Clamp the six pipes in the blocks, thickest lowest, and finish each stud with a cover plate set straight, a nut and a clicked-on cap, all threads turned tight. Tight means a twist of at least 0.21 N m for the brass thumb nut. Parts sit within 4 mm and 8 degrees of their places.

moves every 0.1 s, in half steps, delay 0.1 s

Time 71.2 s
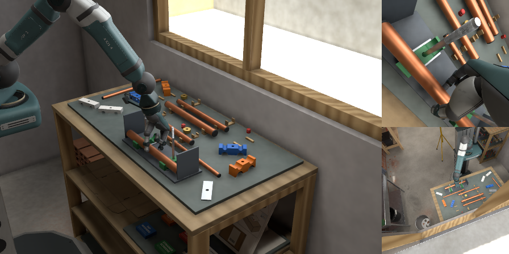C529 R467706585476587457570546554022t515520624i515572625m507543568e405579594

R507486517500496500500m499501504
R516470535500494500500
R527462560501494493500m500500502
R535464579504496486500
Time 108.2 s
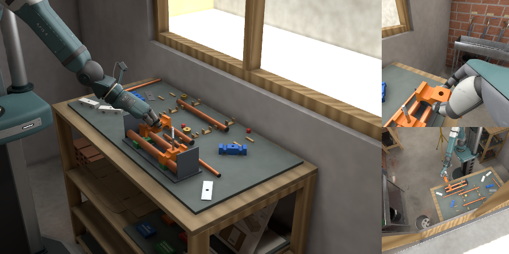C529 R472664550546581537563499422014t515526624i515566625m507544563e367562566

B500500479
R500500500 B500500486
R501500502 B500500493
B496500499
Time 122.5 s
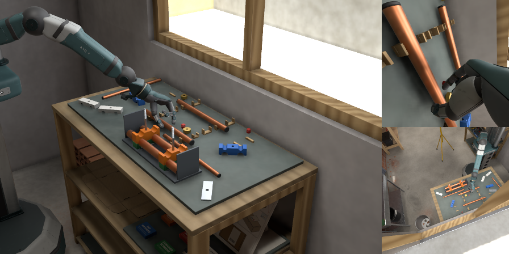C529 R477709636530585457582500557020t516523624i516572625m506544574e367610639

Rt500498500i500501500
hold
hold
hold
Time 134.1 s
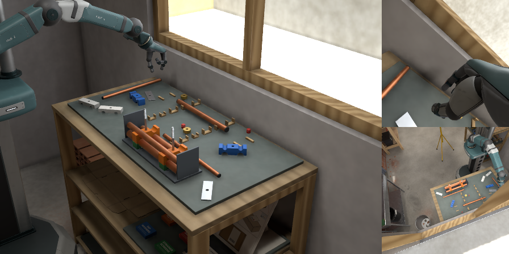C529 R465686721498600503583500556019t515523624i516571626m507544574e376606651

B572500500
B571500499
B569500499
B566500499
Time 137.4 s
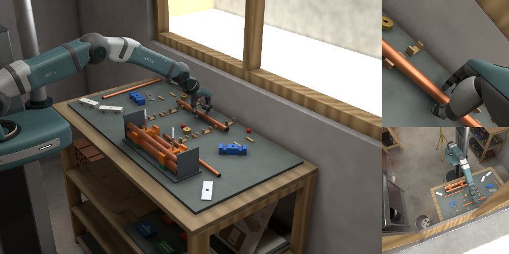C529 R510710659500600500580500559022t515521624i515572626m507544574e424620592

Rt500505500i500494500
hold
Rt500505500i500494500
Rt500504500i500494500
Rt500504500i500494500
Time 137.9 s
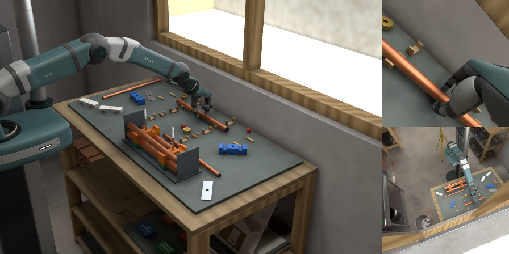C529 R510710659500600500580500559014t515526624i515566626m507544574e424620592

Rt500504500i501494500
Rt500504500i501493500
Rt501502500i501496499
Rt501508498i501490497m500500498
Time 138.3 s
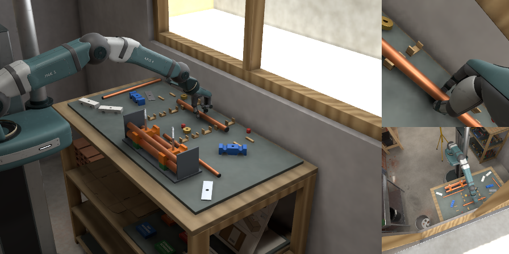C529 R510710659500600500580500559009t515528625i515562626m507544574e424620592

Rt501514495i502486494m500500497
R499498498t501517495i502485494
R499486498t502518495i503484495m500500497
R498470496m500500497
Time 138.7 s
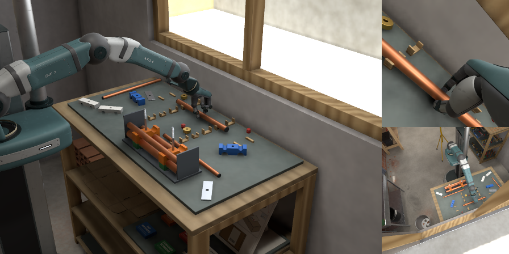C529 R510710659500600500580500559008t515529624i516560625m507544572e424620592

R489458479496500505500i503484495m500500497
R479448457489500510500t501516495i502483494m500500497
R470448434485500515500
R464452419482500516500m500500497
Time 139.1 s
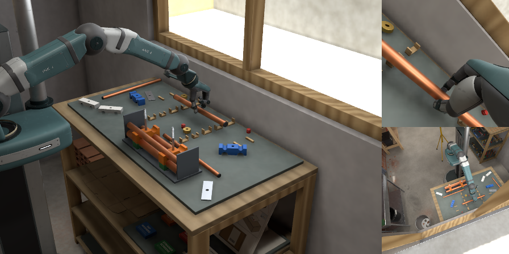C529 R507701653496600495580506559007t515530624i516560626m507544568e423611590

R461456412482498518500
R461456412481498519500m500500497
R461456412482500521500
R462456410482500521500m500500497
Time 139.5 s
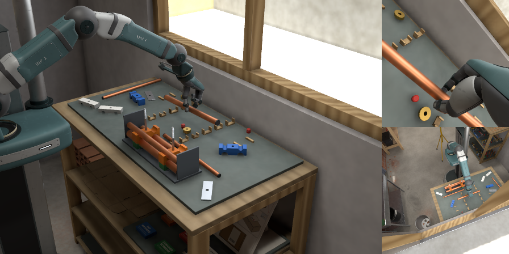C529 R498692635484597483578524558007t515530624i515560626m507544565e419597583

R462458410484500522500
R462458410484500522500
R462458411485502524500
R464458410485502524500
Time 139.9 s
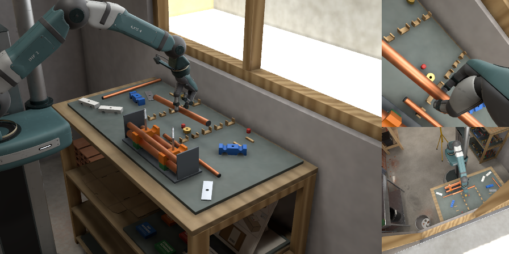C529 R489683616470591472573541554007t515530624i515560626m507544563e416587575

R463458409487502523500
R463460413487502523500
R469468428491502521500
R477476449492502515500
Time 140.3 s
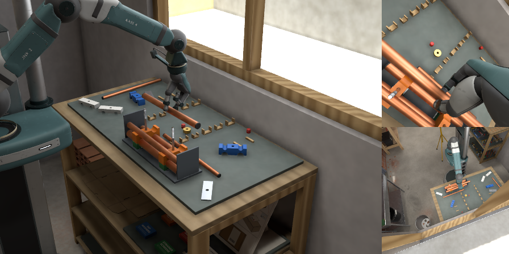C529 R481675597455583466567556549007t515530624i515560626m507544563e413580567

R488486473
hold
hold
hold
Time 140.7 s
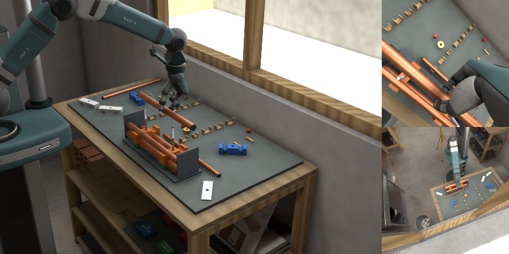C529 R478672592451580464564560547007t515530624i515560626m507544563e412578564

R500518500499500503500
R500538500
R502550499
R500552500500502500500
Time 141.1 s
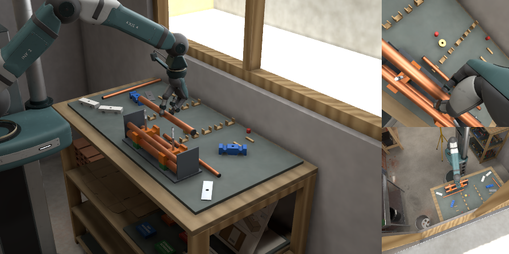C529 R479677592450579464563561547007t515530624i515560626m507544563e414580565

R499560498
R500566500
R500564500500500500500
R500554500
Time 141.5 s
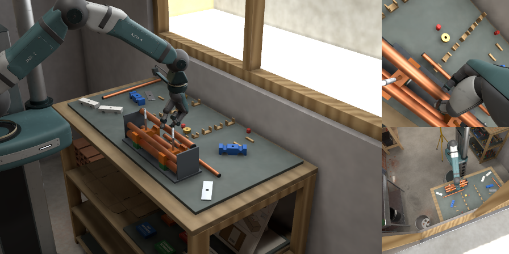C529 R479691592450579464564562546007t515530624i515560626m507544563e418585567

R500540500
R500524500
R500510500
hold
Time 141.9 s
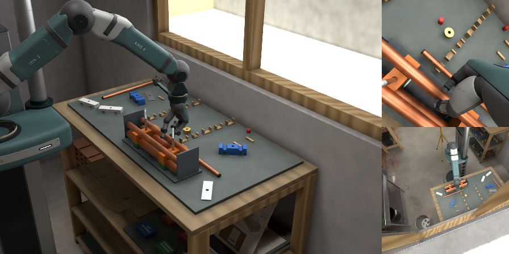C529 R479698592449579464564562546007t515530624i515560626m507544563e421589568

R500500500
hold
Rt502512497i502487496m500501500
Rt501504499i501496499
Rt500499500i500501500m500499500
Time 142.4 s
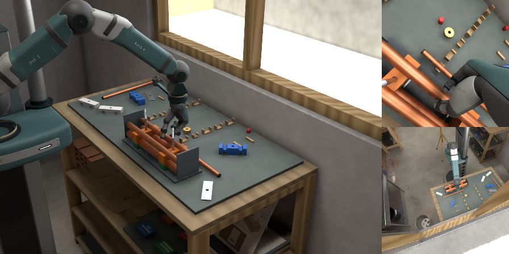C529 R479698592450579464564562546008t515529624i515560626m507545563e421589568

Rt500497500i500503500m500499500
Rt500495500i499505500
Rt500492500i499511499m500500504
Rt500494500i499508499
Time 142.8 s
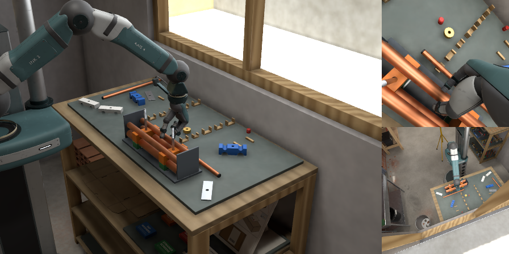C529 R479698592450579464564562546014t515525624i515564626m507544563e421589568

Rt500499500i500505500m499500508
Rm499499507
Rm499500506
R501496502i500499500m500500502
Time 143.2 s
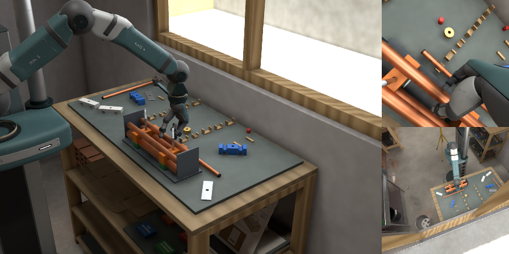C529 R479698592450579464564562546020t515522624i515572626m506543571e421589568

R515480508502498499500m500501502
R533466516502494495500
R549476512505488484500
R558494503509482475500m500500501
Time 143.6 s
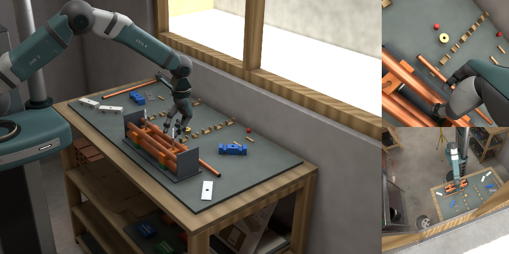C529 R484694595453581464564559549019t515523624i515571626m506543573e421589568

R560506498510478468500
R560508498509478466500
R560508498507480467500
R559510496505480466500
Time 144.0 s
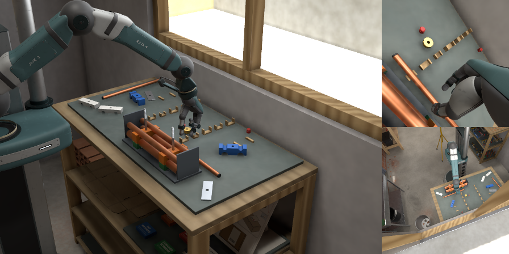C529 R498695594478591464567541562019t515523624i515571626m506543574e422589567

R559512496504478464500
R557512497502480465500
R558512499501480463500
R557512497499482464500
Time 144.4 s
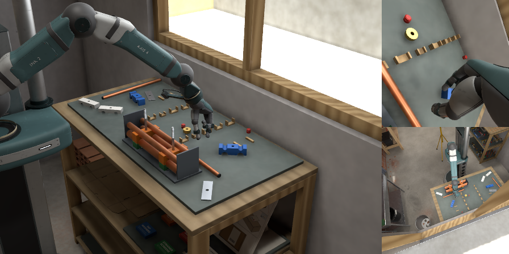C529 R511698594506593464565523572019t515523624i515571626m506543574e423590566

R557512497498482462500
R557514497497484463500
R557516497495484464500
R557516497495484464500
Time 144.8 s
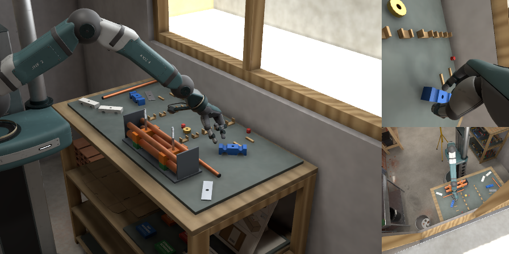C529 R525700593535587465559508580019t515523624i515571626m506543574e426594565

R546512498495488469500
R533508498497492477500
R518504500498496488500
hold
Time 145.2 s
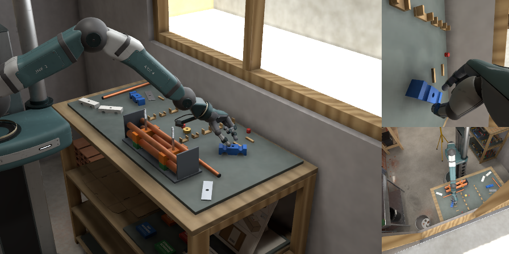C529 R534702593553577466554500584019t515523624i515571626m506543574e430601565

hold
hold
R500524500t500495500i500505500
R501544502
R503542501502502504500
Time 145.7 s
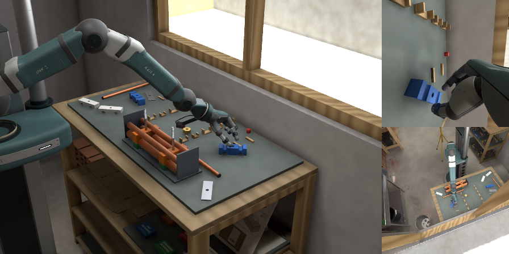C529 R535704593554577466554500584020t515522624i515572626m506543574e431603566

R503524501506506508500
R502508499512514514500
R504500498516520521500
R506496499519524524500
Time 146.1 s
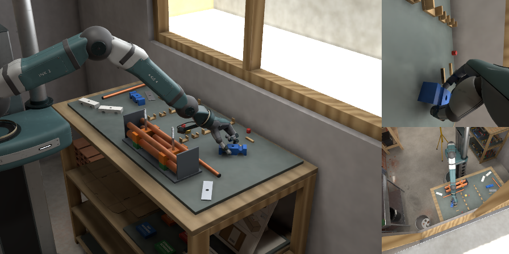C529 R535710593548581467558499582026t515518624i515576626m506543574e433607566

R506496499521526523500
R505496497520528521500
R504496498519528519500
R504498498520530517500
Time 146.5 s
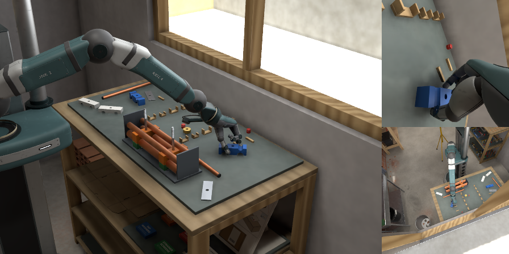C529 R536710593527592472572499569027t515518624i515576626m506543574e434609565

R504498498522530516500
R504498495521530514500
R504498495520530512500i500499499
R502500495522532511500
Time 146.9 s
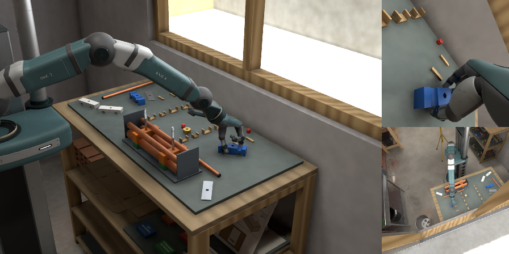C529 R536710593511598482586499551027t515518624i515576626m506543574e435611564

R502500495521532509500
R503498496517526507500
R501498497511518503500
R499498498502502499500
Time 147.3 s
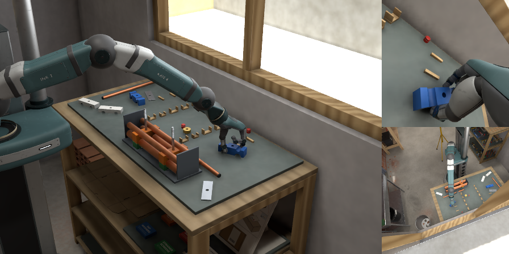C529 R536710593502600495595500531027t515517624i515576625m506543574e436612563

R498500501493488495500
R497500504485478492500
R497500504481472490500
R497500504480470488500
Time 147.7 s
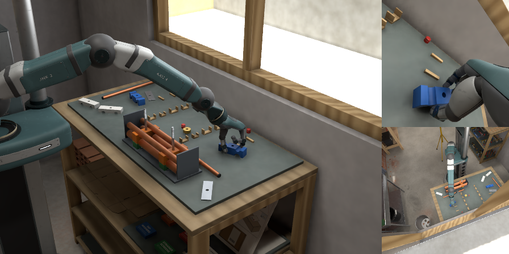C529 R536710593505600492593499537027t515518624i515575625m506543574e435612564

R497500504480470488500
R495502503478470489500
R495502503478470489500
R495500503479472486500
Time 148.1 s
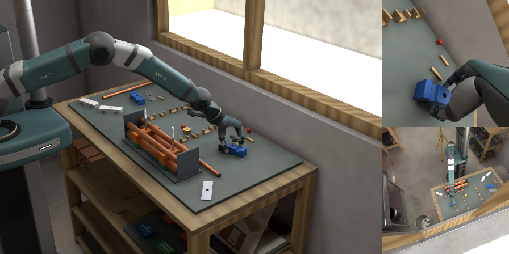C529 R536710593516596479582498557027t515518624i515575625m506543574e435610565

R495500503480472483500
R495498503481474481500
R494500501482474478500
R494500501481476476500
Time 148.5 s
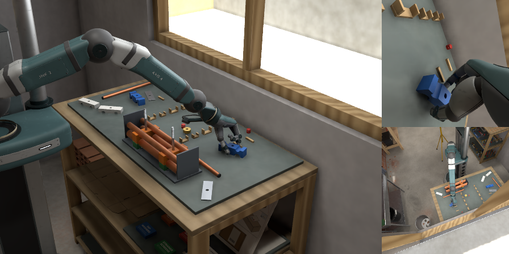C529 R535710593532590470569499572027t515518624i515575625m506543574e433608565

R496500500482478478500
R496500500484482483500
R497502499488486486500
hold
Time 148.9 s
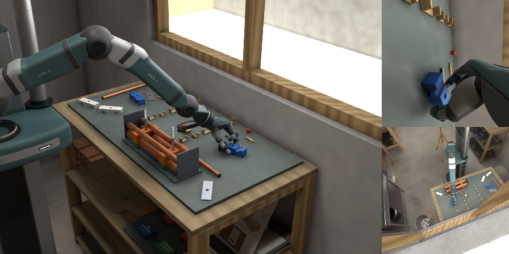C529 R535710593551579466556500583027t515518624i515575625m506543574e432606566

R500500500
R500498500500500500500
hold
hold
R499498503502502504500
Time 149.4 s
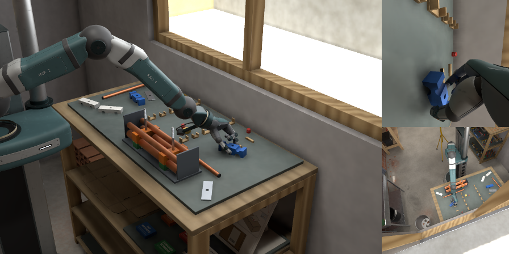C529 R535710593555576466553500585027t515518624i515575625m506543574e432606566

R500494504504504507500
R500496504
R500502500
hold
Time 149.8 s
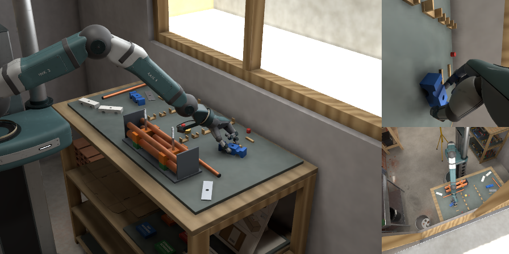C529 R535709594552579466555500584027t515518624i515575625m506543574e432606566

R500502500
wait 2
Rt500505500i500496501
hold
Rt500505500i500496500
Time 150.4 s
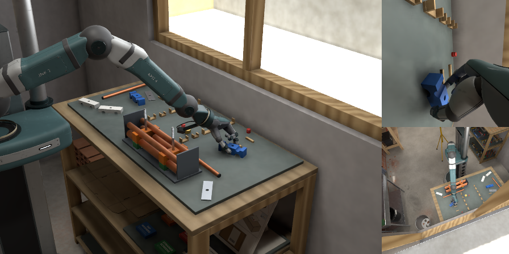C529 R535710594552579466555500584026t515518624i515575625m506543574e432607566

Rt500505500i500494500
Rt500504500i500494500
Rt500505500i500495500
Rt500505500i500494500
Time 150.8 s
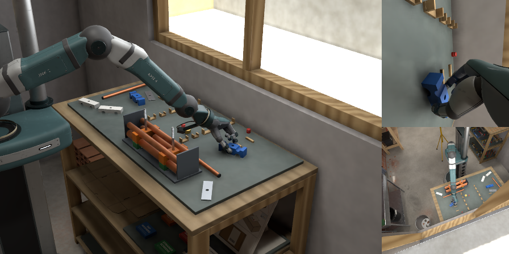C529 R535710594552579466555500584017t515524625i515569626m506543574e432607566

Rt500502499i500496499
Rt501506498i501492498m500500499
Rt501510497i502489496m500500497
R499498498t501511497
R499486498i501490497m500500497
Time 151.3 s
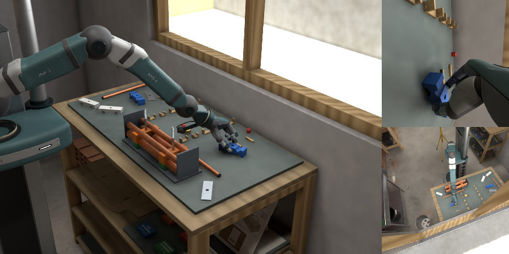C529 R535710594552579466555500584014t515525624i516566625m506543573e432607566

R498470496t501511498m500500497
R499448480500504500500m500500497
R497432461502506499500m500500497
R497426438500510500500
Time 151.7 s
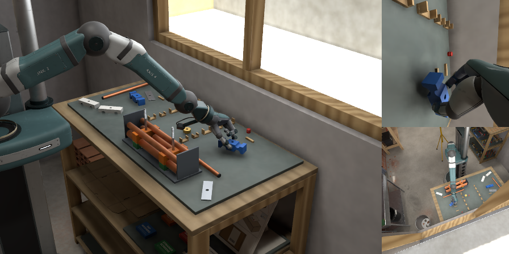C529 R535704592551579466555500583014t515526624i515566625m506544569e431602565

R496428423500512500500m500500497
R496432412500514500500
R495436405500514500500
R496442403500516500500m500501497
